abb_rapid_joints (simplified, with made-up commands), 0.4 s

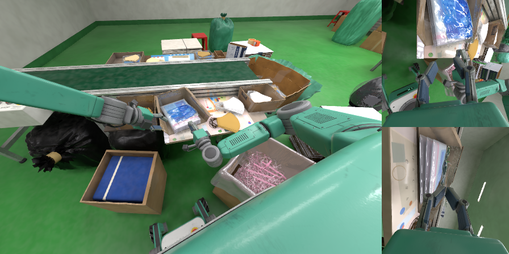R joints 52 43 75 115 -42 83 21, 509 -217 733, 99 0 -11, 11 0 99, 3. L joints 114 -1 36 95 51 -7 155, 513 -76 802, 15 -65 -74, 17 -73 67, 36. Torso joints 234. Base. Head -25 50. Camera 113 -35 1233, 58 -27 -77, -42 -91 0
T_ROB_R: MoveAbsJ [51.7,43.3,75.3,114.7,-42.2,82.7,20.9], v10, fine, tool0;
T_ROB_R: g_MoveTo 2.7;
T_ROB_L: MoveAbsJ [114.5,-0.9,36.0,94.6,50.6,-6.9,155.1], v10, fine, tool0;
T_ROB_L: g_MoveTo 36.4;
Set_torso [234.4];
Set_base [0.0,0.0,0.0];
Set_head [-25.0,49.9];

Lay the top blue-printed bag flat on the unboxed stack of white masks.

T_ROB_R: MoveAbsJ [52.5,44.5,77.0,117.3,-38.9,81.9,18.1], v30, fine, tool0;
T_ROB_R: g_MoveTo 0.0;
T_ROB_L: MoveAbsJ [114.6,-0.9,36.0,94.6,50.6,-6.9,155.1], v10, fine, tool0;
Set_base [0.1,-0.1,0.0];
